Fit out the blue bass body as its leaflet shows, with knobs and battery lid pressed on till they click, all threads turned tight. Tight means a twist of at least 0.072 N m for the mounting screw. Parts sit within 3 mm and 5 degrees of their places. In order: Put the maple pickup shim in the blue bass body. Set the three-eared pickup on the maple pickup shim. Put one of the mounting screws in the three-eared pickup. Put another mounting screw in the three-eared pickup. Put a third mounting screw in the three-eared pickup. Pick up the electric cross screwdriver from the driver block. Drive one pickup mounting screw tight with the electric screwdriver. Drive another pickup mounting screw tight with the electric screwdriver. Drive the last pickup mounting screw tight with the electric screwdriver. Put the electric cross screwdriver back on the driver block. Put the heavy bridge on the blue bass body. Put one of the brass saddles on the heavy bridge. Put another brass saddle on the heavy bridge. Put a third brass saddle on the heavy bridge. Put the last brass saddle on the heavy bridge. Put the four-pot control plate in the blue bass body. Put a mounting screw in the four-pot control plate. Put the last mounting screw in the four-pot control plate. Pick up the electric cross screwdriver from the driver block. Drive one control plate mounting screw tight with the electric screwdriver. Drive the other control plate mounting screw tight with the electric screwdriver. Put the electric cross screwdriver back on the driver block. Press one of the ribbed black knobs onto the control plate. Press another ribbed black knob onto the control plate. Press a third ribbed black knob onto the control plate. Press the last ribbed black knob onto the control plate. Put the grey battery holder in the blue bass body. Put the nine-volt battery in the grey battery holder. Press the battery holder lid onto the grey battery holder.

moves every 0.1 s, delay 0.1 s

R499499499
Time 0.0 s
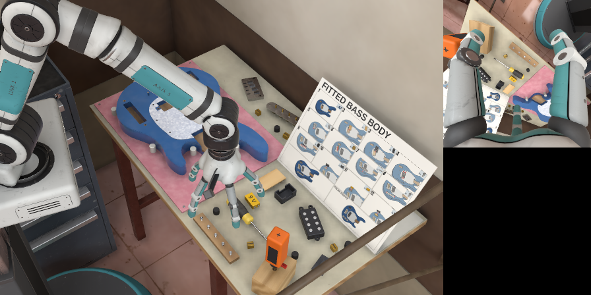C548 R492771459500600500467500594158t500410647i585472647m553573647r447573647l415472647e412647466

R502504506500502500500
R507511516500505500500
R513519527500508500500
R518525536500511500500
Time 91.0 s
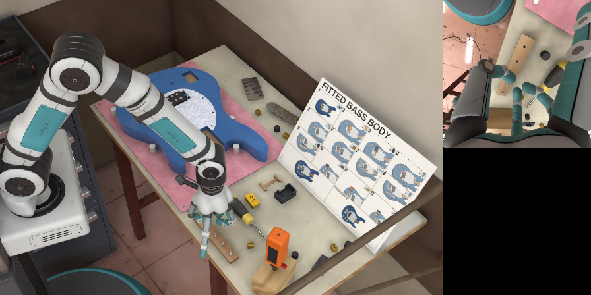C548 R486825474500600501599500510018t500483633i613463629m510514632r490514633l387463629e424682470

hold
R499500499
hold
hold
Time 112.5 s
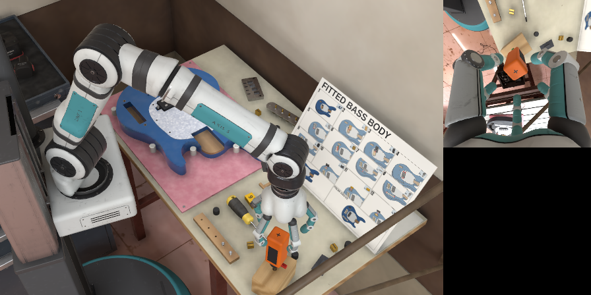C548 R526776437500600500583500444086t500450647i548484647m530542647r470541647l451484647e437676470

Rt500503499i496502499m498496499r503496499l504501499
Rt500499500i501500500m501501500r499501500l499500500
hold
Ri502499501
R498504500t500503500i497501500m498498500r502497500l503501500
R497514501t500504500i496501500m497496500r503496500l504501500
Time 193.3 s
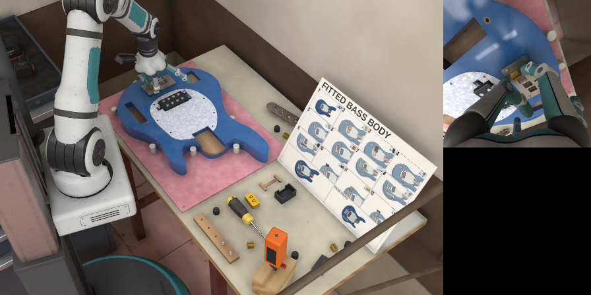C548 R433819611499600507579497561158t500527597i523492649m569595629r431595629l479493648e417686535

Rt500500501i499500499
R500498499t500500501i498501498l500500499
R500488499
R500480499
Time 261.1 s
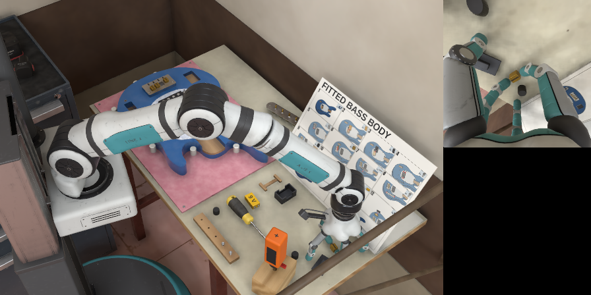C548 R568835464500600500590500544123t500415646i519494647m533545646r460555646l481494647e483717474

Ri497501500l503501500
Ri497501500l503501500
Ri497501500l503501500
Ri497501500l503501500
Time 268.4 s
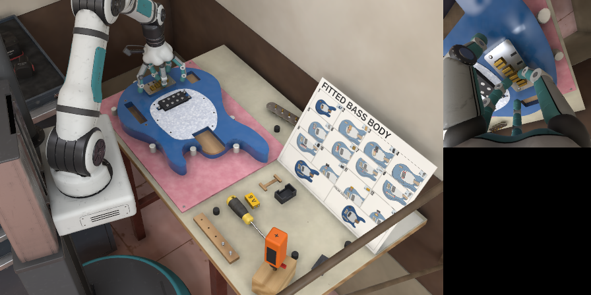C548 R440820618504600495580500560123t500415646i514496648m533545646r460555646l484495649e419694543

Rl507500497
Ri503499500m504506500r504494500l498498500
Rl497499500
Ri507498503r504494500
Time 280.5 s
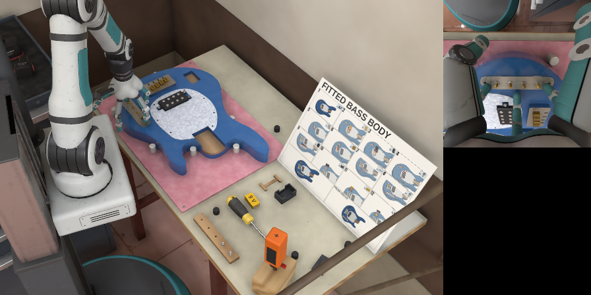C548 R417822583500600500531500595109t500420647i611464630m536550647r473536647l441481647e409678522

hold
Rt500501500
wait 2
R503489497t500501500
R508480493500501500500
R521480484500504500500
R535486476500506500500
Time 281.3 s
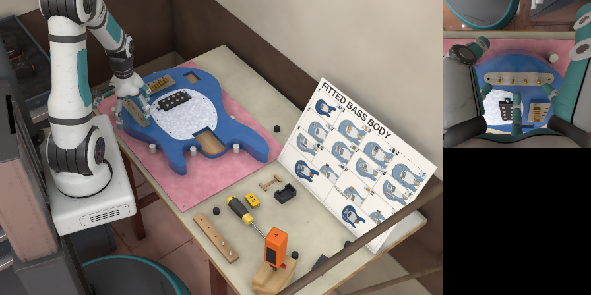C548 R421816580500600500534500594108t500421647i611464630m536550647r473536647l441481647e410675516

R542492471500506500500
R543496469500506499500
R543497469499507499500
R542497469499507499500
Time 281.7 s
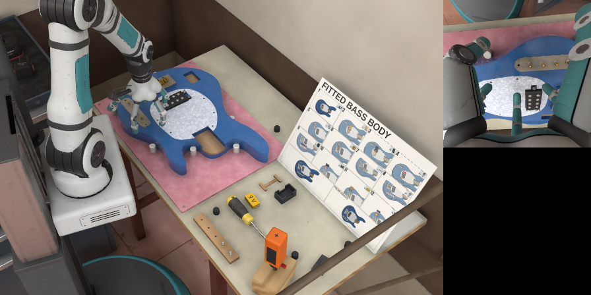C548 R437814568500600501541500591108t500421647i611464630m536550647r473536647l441481647e414672507

R541498467500507499500
R540498465500507499500
R539498464499507499500
R538498462499507499500
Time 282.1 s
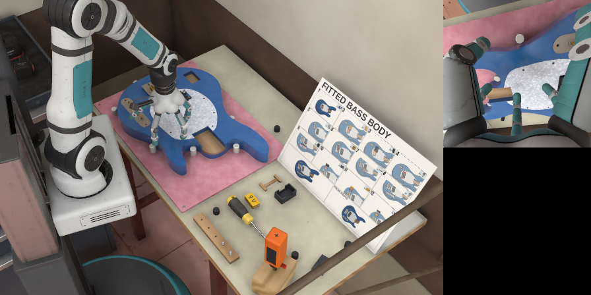C548 R455813554500600501551500586108t500421647i611464630m536550647r473536647l441481647e418671501

R536498460500507500500
R533498458500507500500
R530498456499507499500
R528498455499507499500
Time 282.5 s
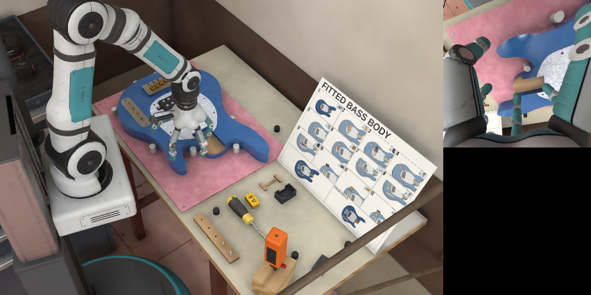C548 R470812537499600501560500580108t500421647i611464630m536550647r473536647l441481647e421671495

R525498453499507499500
R522498452499507499500
R519498450499507499500
R517498449499507500500
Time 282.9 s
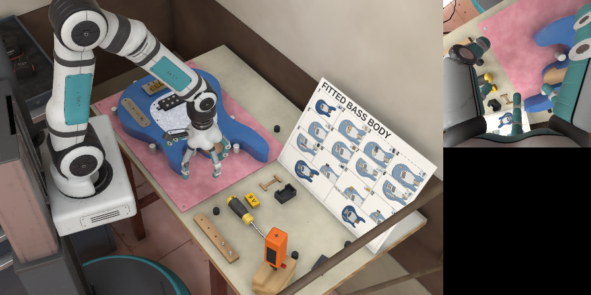C548 R480812516500600501568500573108t500421647i611464630m536550647r473536647l441481647e421670490

R515498448499507500500
R513498448499507499500
R512499448499507499500
R513502448499506500500
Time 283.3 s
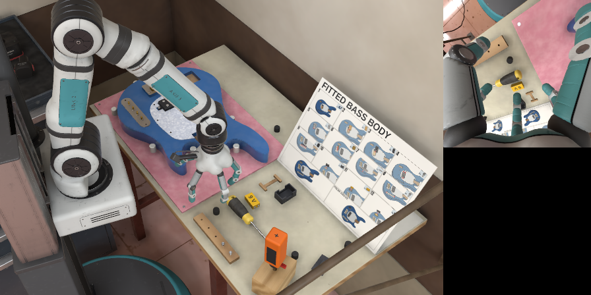C548 R487811494500600501576499565108t500421647i611464630m536550647r473536647l441481647e422670484

R513508451499506500500
R511513457499506500500
R506517472
R503518488
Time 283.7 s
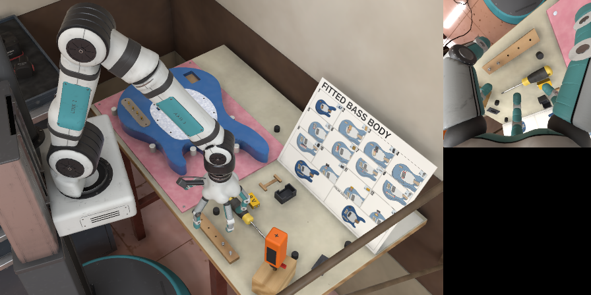C548 R492815475500600501581500559108t500421647i611464630m536550647r473536647l441481647e431672480

R500511498
R500503500
hold
hold
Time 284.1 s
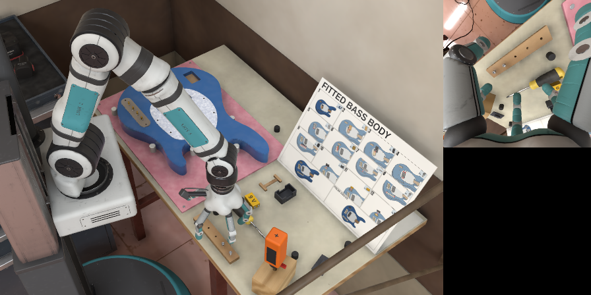C548 R492819473500600500581500559108t500421647i611464630m536550647r473536647l441481647e434673479

hold
hold
R499500500
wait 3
B499497500
B495488500
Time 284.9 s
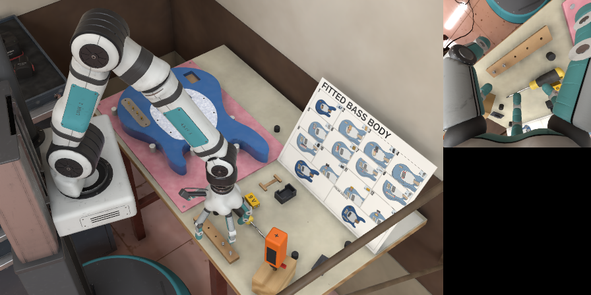C548 R492819473500600500581500559108t500421647i611464630m536550647r473536647l441481647e434673479

B492480500
B492479500
B495487500
R500500502
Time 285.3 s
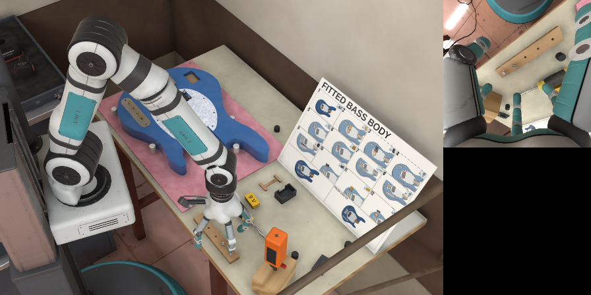C548 R492819464500600500581500559108t500421647i611464630m536550647r473536647l441481647e433673471

hold
hold
hold
hold
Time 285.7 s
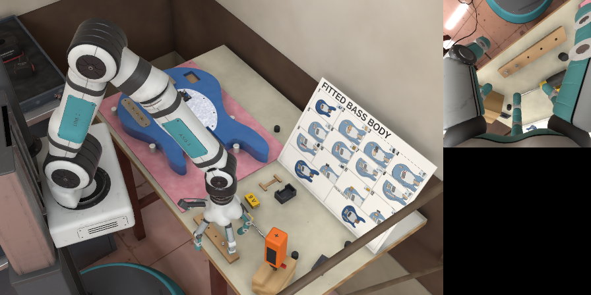C548 R492819465500600500581500559108t500421647i611464630m536550647r473536647l441481647e434673471

R499508498
R499515499
R500517499
R500514499
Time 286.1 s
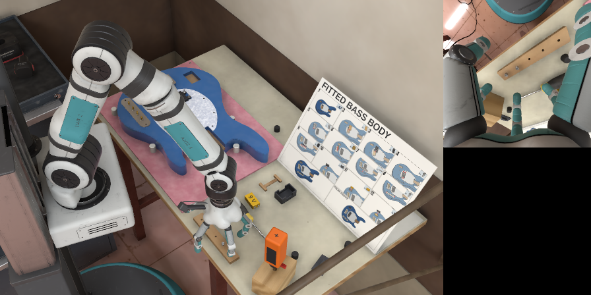C548 R492824465500600500581500559108t500421647i611464630m536550647r473536647l441481647e439675471

R499507499
R499501499
hold
hold
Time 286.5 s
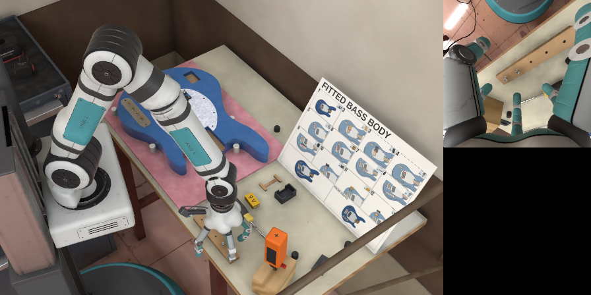C548 R492827465500600500581500559108t500421647i611464630m536550647r473536647l441481647e440676470

hold
Rt500498500m502503500r496505502l492497500
Rt500495501i501500500m508510502r488517504l478493499
Rt500492500i502500500m513518501r479529502l458486490
Rt500492500m514519499r479529498l460487487
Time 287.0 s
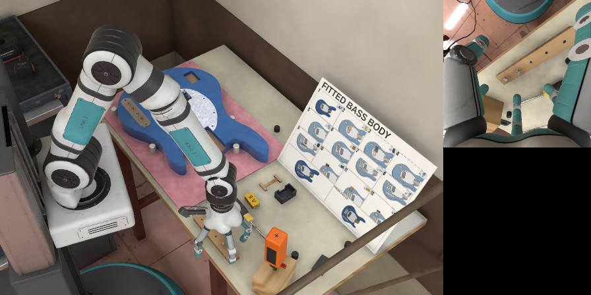C548 R492827465500600500581500559133t500416647i613463629m544560649r462552651l420474646e440676470

Rr485521496l471491486
Rl484495489
Rl491497493
hold
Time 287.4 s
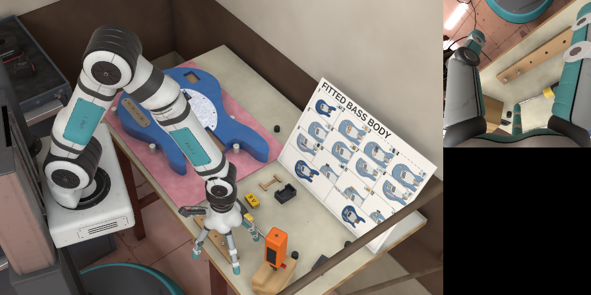C548 R492827465500600500581500559158t500410647i613464629m553572647r448572647l389464631e440676470

Rt500505500m499499499r501499499
Rt500515504m492489504r508489504
Rt500533507m488483505r512483505
Rt500533505m488483504r512483504
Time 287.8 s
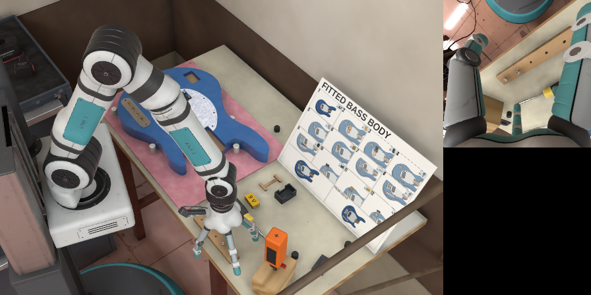C548 R492827465500600500581500559128t500433652i613464629m544560651r456561651l387463629e440676470

Rt500533502m488483503r512483503
Rt500533497m488483501r512483501
Rt500532494m488483500r512483500
Rt500523494m488483499r512483499
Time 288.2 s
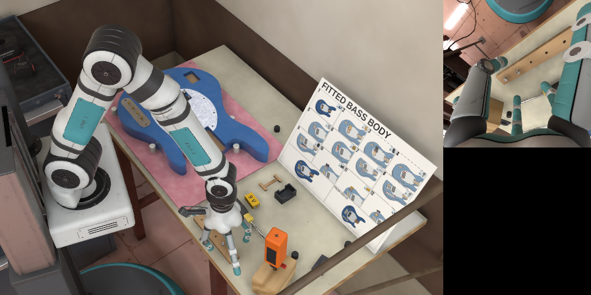C548 R492827465500600500581500559075t500470651i613464629m532543652r469543652l387463629e440676470

Rm488485498r511485498
Rm489486497r510486497
Rm490487497r510487497
Rm491488497r509488497
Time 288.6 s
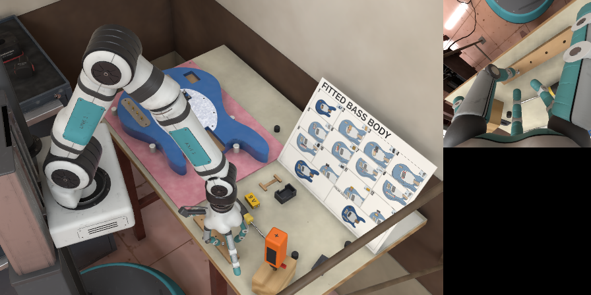C548 R492827465500600500581500559039t500482647i613464629m518526650r481526649l387463629e440676470

Rm492489497r508489497
Rt500489500m494492489r497504498
Rt500480494m497495485r491512493
Rt500485489r493510489
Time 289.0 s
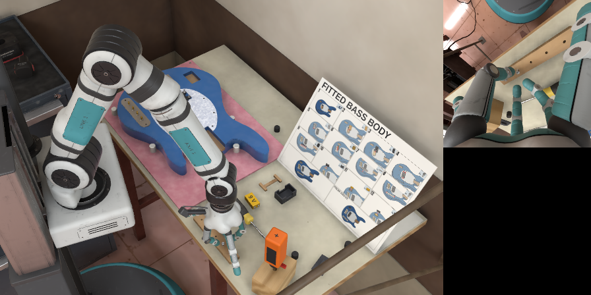C548 R492827465500600500581500559037t500468644i613464629m509513636r482525644l387463629e440676470

Rt500496487r498503487
Rt500504491r502498491
Rt500508496r504495496
Rt500507499r505493499
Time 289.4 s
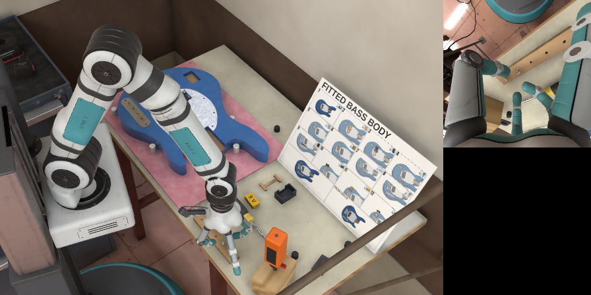C548 R492827465500600500581500559035t500470633i613464629m510514633r483524633l387463629e440676470

Rt500507500r506491500
Rt500506500r504494500
Rt500506500r503495500
Rt500505500r503496500
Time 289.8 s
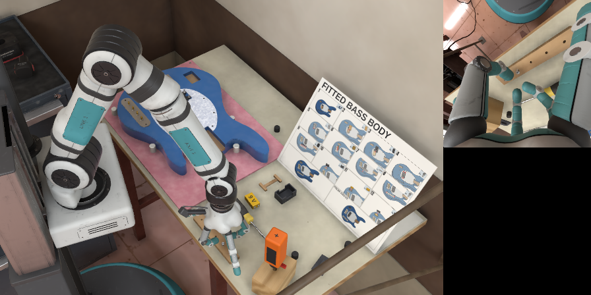C548 R492827465500600500581500559022t500479633i613464629m510514633r488516633l387463629e440676470

Rt500501499m499500499r501499499
Rt500503497i498500502m498497497r503497497l501500501
Rt500502500i500499500m500500499r501499500l500500499
Rm501501501
Ri501500499
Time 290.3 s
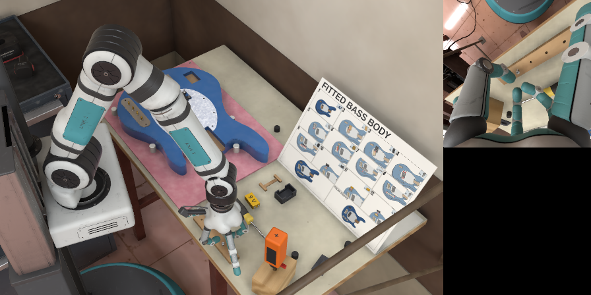C548 R492827465500600500581500559017t500482632i612463630m509513631r490513632l388464630e440676470

Rl496499497
R500501500l496499496
R499507500500501500500l497499497
R499512499
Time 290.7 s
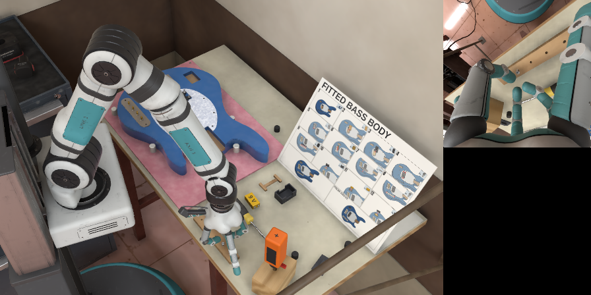C548 R492827465500600500581500559018t500483633i611464631m510514633r490514633l387463629e442677470

R499514499
R499513500
R500511500
R500508500
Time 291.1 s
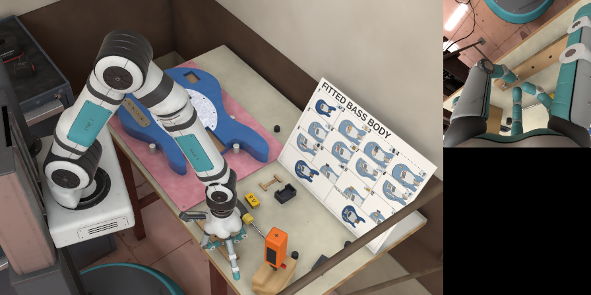C548 R491834465500600500581500558018t500483633i611464631m510514633r490514633l387463629e447680470

R499504499
R499501499
hold
hold
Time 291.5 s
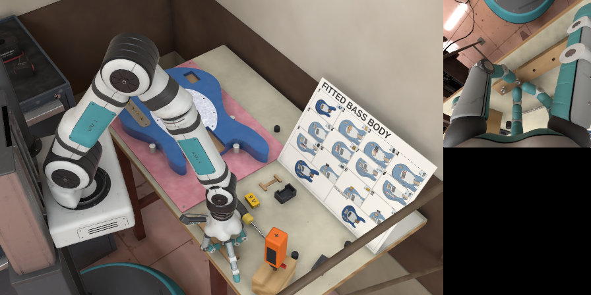C548 R492835465500600500581500558018t500483633i611464631m510514633r490514633l387463629e449681469

Rt500502500m499499500r501498500
Rt500505500m497496500r503495500
Rt500505500
Rt500505500m497496500r503495500
Rt500505500m497496500r504495500
